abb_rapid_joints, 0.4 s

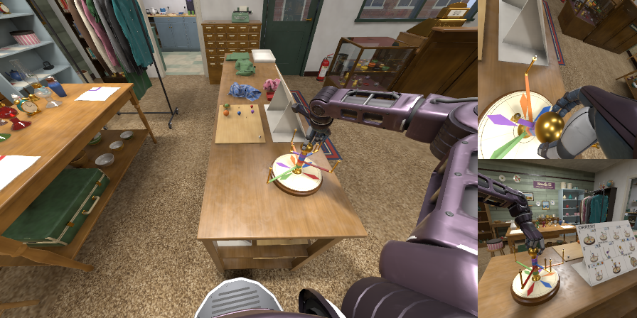R joints 114 57 -125 90 80 -74 89, 526 -351 183, -15 21 -97, 54 -80 -26, 49, tips 13 9 105, 21 70 106, 6 71 105, -8 33 50, -18 33 45. Torso joints 688. Base. Head -10 47. Camera 129 -17 589, 67 -12 -73, -17 -98 0
MoveAbsJ [113.7,56.7,-125.1,89.7,80.3,-74.3,89.4], vmax, fine, tool0;
g_MoveTo 48.9;
Set_thumb [12.9,9.0,104.7];
Set_index [20.7,70.5,105.6];
Set_middle [5.6,70.6,105.3];
Set_ring [-7.6,33.1,49.8];
Set_little [-18.0,32.7,44.9];
Set_torso [687.7];
Set_base [0.0,0.0,0.0];
Set_head [-10.0,47.0];

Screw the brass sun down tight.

MoveAbsJ [115.0,59.8,-124.5,90.5,81.9,-67.5,65.6], vmax, fine, tool0;
g_MoveTo 54.3;
Set_thumb [12.6,5.6,104.7];
Set_index [19.6,72.1,105.5];
Set_middle [5.5,72.5,105.2];
Set_ring [-8.2,33.1,53.2];
Set_little [-18.1,32.7,47.1];
Set_torso [686.3];
